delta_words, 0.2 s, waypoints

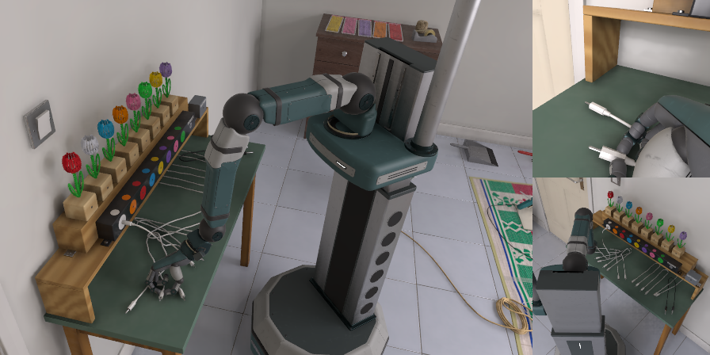R -219 1043 836, -8 82 -56, -99 0 15, 1, tips 18 35 106, 19 56 107, 7 44 65. Base. Camera 1040, 4 59 81, 100 -7 0

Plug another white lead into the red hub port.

R right 1 up 23 away 1 tipnear 1 cw 2 tipright 2 close 1t501506498i501493497m500500499 B500500500
